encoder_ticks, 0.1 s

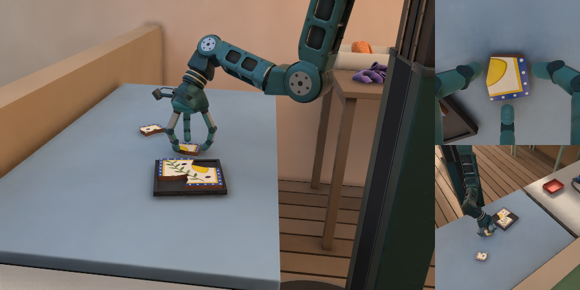R joints 28 2 102 39 -92 110, 400 -94 25, 0 0 -100, -68 -74 0, 66, tips 0 -41 153, 35 20 153, -36 21 153. Torso joints 693. Base. Camera 229 915 452, 9 -92 -39, -99 -11 3
2370,2071,3205,2487,1005,3296,66,0,-41,153,35,20,153,-36,21,153,693,0,0,2048

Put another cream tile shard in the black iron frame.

2370,2069,3187,2487,1021,3282,65,0,-41,153,35,20,153,-36,20,153,693,0,0,2048
